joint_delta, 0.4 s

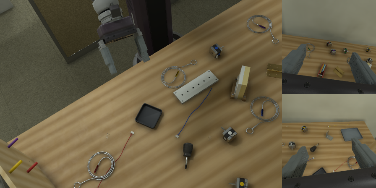R joints 59 -7 49 113 126 41 6, 369 -477 394, 79 -30 -53, -19 -95 25, 94. L joints 36 -4 69 101 -61 -66 -163, 459 257 363, 89 -34 -29, -33 -94 8, 94. Torso joints 818. Camera 807 -696 1097, -43 22 -88, 65 74 -13

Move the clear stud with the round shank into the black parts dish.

R392539520505501465519500 L499501501499502500499500
